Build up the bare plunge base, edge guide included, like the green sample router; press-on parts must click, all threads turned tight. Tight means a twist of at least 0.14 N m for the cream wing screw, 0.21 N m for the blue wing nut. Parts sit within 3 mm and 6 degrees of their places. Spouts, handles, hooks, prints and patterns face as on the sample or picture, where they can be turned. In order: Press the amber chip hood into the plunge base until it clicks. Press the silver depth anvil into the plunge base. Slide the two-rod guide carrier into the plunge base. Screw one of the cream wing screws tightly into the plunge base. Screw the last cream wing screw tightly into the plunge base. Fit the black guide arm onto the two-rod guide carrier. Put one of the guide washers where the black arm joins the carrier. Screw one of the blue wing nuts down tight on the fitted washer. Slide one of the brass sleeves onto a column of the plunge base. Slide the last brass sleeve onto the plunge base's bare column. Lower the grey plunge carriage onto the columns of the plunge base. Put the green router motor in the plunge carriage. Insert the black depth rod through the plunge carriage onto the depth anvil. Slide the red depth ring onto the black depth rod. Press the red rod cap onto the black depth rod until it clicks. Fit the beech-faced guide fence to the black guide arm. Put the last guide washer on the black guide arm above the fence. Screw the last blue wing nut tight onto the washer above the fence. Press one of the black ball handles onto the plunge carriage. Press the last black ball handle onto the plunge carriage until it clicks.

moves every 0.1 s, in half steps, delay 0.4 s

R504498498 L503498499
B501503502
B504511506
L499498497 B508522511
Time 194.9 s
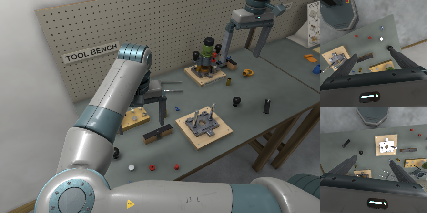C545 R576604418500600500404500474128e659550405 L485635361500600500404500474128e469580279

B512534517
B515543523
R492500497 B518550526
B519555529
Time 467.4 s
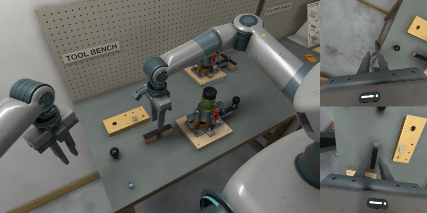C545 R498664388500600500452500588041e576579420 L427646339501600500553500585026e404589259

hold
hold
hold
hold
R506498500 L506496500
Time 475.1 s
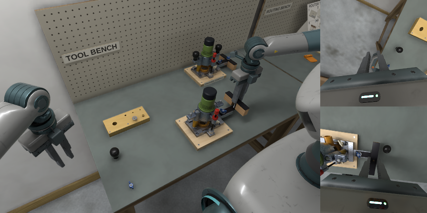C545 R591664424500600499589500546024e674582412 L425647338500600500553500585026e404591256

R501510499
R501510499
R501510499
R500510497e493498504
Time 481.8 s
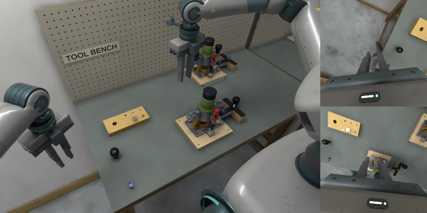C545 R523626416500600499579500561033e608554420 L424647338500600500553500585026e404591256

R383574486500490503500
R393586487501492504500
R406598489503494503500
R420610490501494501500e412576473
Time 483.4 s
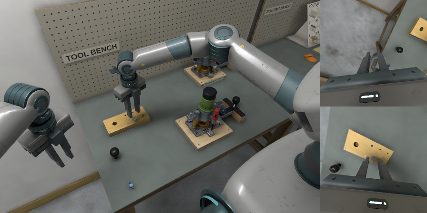C545 R472671410500600500570500571033e555584410 L424647338500600500553500585026e404591256

R504520499497500508500
R507536499494500511500
R507542499495500510500
R506536500
R501522499
hold
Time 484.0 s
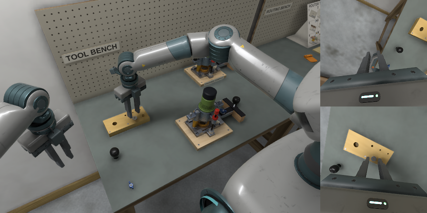C545 R472672410498600499570502571033e557586412 L424647338500600500553500585026e404591256

hold
hold
hold
hold
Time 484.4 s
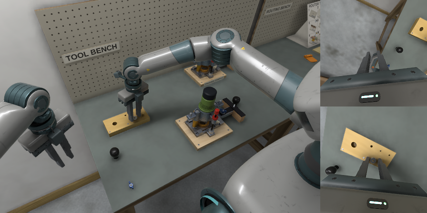C545 R472678410495600498570505571033e559589413 L425647338500600500553500585026e404591256

hold
R506498500
hold
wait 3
R503496500500500500466
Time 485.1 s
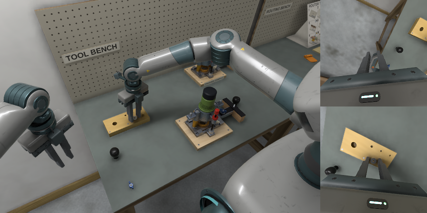C545 R472679410495600498570505571033e559589413 L424647338500600500553500585026e404591256

hold
hold
R506498500
hold
hold
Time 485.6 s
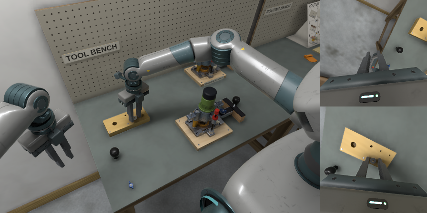C545 R472678410494600498570506571020e559589413 L424647338500600500553500585026e404591256

hold
R506480500
R508460500
R514428501
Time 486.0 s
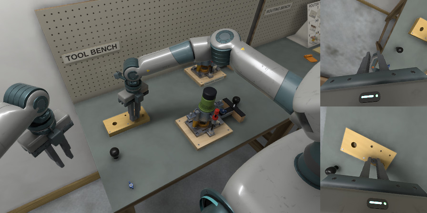C545 R472678410494600497570506571020e559589413 L424647338500600500553500585026e404591256

R521402502
R534382504
R548376505
R565376505
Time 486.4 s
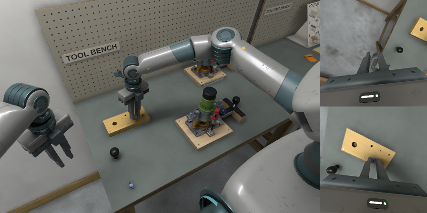C545 R473675410495600498570505571020e559588413 L424647338500600500553500585026e404591256

R579382509
R593392509500500497500
R606402511500502497500
R614414511e601442515
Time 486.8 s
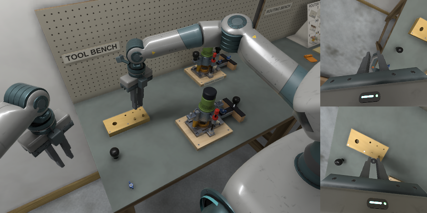C545 R478657411494600498570505571020e565577415 L424647338500600500553500585026e404591256

R623424515500502497500
R628436515
R634446515
R640456515499502496500
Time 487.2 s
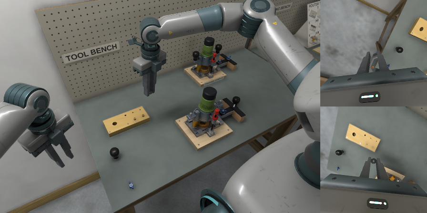C545 R495638413495600499571505571020e584563419 L424647338500600500553500585026e404591256

R641464517
R644474517
R644484517500502497500e629498498
R645494515
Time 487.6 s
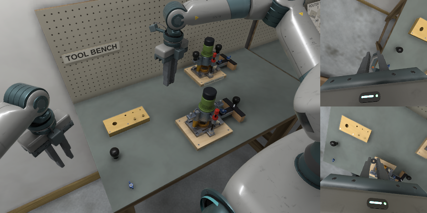C545 R513629415495600499571504570020e599558420 L424647338500600500553500585026e404591256

R645502515500502497500
R642510515500502497500
R641520517
R640530515502502496500e624540478
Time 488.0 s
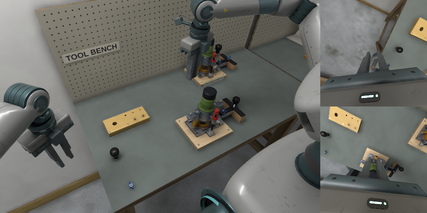C545 R539625419497600499572503569020e626556421 L425647338500600500553500585026e404591256

R637542515e620546473
R630554513e614550470
R624568513
R611586511500502497500
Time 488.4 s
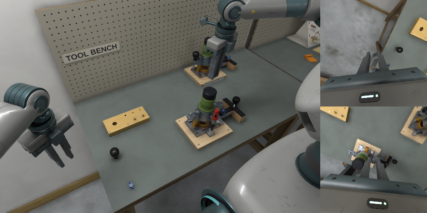C545 R561628422497600499573502569020e648562418 L425647338500600500553500585026e404591256

R594600511
R569614507
R544620503e533558494
R524616500e513546502
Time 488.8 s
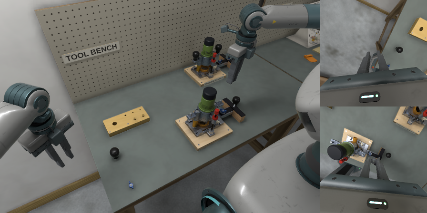C545 R579637424498600500573501568020e663568414 L425647338500600500553500585026e404591256

R511602498
R503580497
R501556499
R501532499
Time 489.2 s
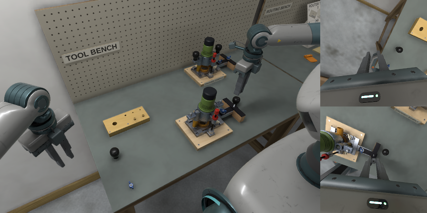C545 R590655425499600500574501568020e674579411 L425647338500600500553500585026e404591256

hold
R501504499
hold
hold
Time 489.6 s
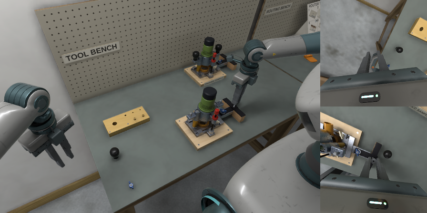C545 R591668425499600500573501568020e674585412 L425647338500600500553500585026e404591256

hold
hold
R500498497
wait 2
R497502497
R496506496501500501500
R496508496
R496510496
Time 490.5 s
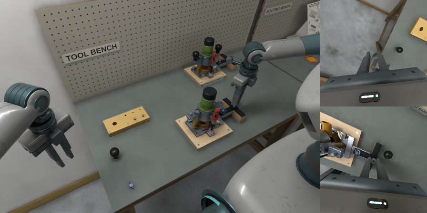C545 R591670425499600500573500568020e674586412 L425647338500600500553500585026e404591256

R500510497
R500512497
R501512499
R501498499
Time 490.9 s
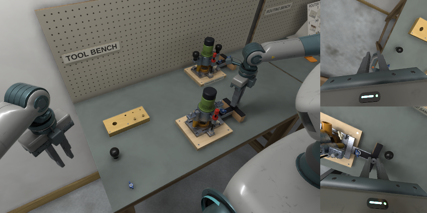C545 R590671425499600500574501568020e674586412 L425647338500600500553500585026e404591256

hold
hold
hold
hold
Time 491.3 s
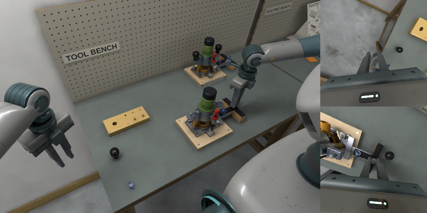C545 R590673425499600501573500568020e673587413 L425647338500600500553500585026e404591256

hold
hold
R501496499501500501500
R503494500
R503498500
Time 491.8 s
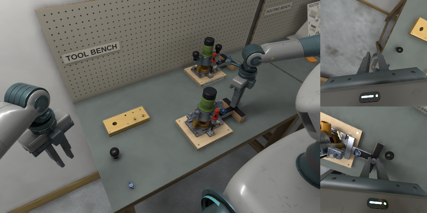C545 R590672425499600501573501568020e674587413 L425647338500600500553500585026e404591256

R503504500501498501500
R501510499
R501514499
R501514499
R501514499
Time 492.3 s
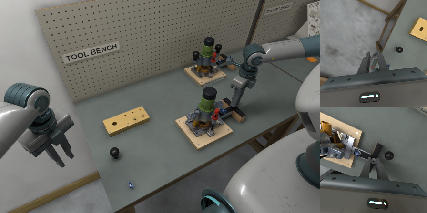C545 R590671425498600501573501568020e674587412 L425647338500600500553500585026e404591256

R501510499
hold
hold
R501498499
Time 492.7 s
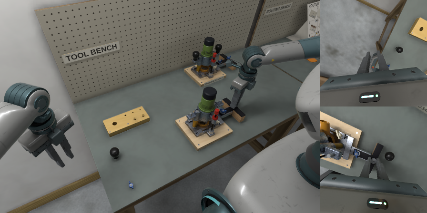C545 R590674425498600501573501568020e674588412 L425647338500600500553500585026e404591256

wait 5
R501498499500500500512
hold
hold
hold
R500492497
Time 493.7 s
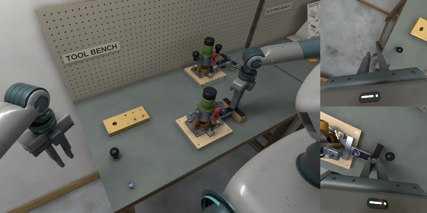C545 R590675425498600501573501568020e674588412 L425647338500600500553500585026e404591256

R500474497
R497448494
R493418493500496500500
R485392487500490500500
R475374479501482499500e480442502
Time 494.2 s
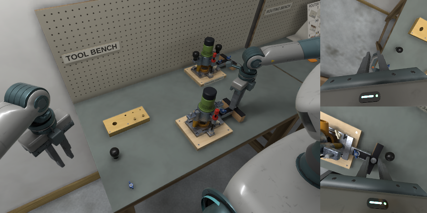C545 R590673425498600501573501568032e674588412 L425647338500600500553500585026e404591256

R464368470501476499500e470434506
R453368461501468499500e453428511
R442374453499460499500e443428515
R431382444499454499500e429426517
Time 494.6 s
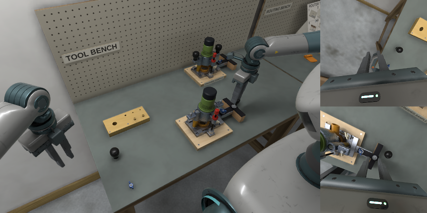C545 R589661424497600501571501571032e675585412 L425647338500600500553500585026e404591256

R425394436499448499500e416426518
R416406430500442497500
R409416426501438499500
R403426421500434500500
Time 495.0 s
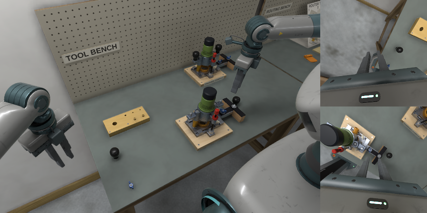C545 R579637417498600502554500584032e666570413 L425647338500600500553500585026e404591256

R400436418500432500500
R397446415499428499500e374448511
R394456412499428499500e367454506
R392466412500426500500e361462503
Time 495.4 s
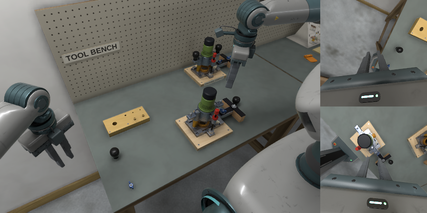C545 R565623405499600502522499597032e650559416 L425647338500600500553500585026e404591256

R390474411500426500500e357474502
R390484411500424500500e353484497
R390492411500424500500e350492491
R390500411500424500500e351502486
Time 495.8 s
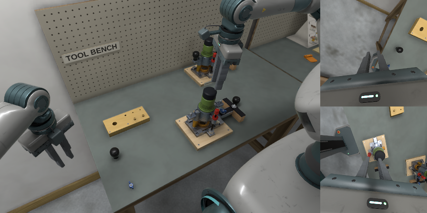C545 R550616393499600501487499599032e634552417 L425647338500600500553500585026e404591256

R392510410499424501500e352512482
R392518410499424501500e352520476
R393526411499424501500e354528472
R394536412500426500500e355538468
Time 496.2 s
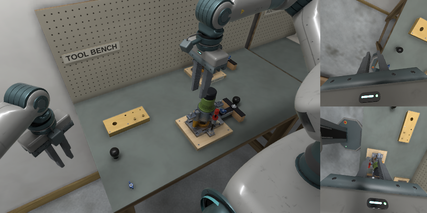C545 R531613379500600502447499585032e610548417 L424647338500600500553500585026e404591256

R396546414500428500500e357546461
R398556417500430500500e366552458
R401564420499432501500e374558456
R407574426499436501500
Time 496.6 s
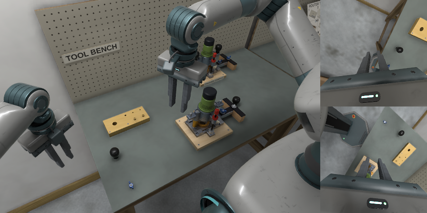C545 R513616365500600501416499554032e586550413 L424647338500600500553500585026e404591256

R412586429499440501500
R419598433499444501500
R427606439499448501500
R437616447501454501500
